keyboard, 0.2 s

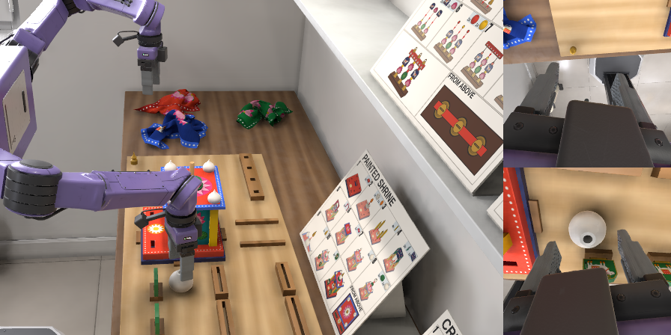R -109 934 1167, 0 100 0, 40 0 -92, 76. L -246 713 1698, 1 100 -1, -11 0 -99, 70. Base. Camera 1012, 3 50 87, 100 -6 0

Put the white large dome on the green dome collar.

L> a2 r1 w4
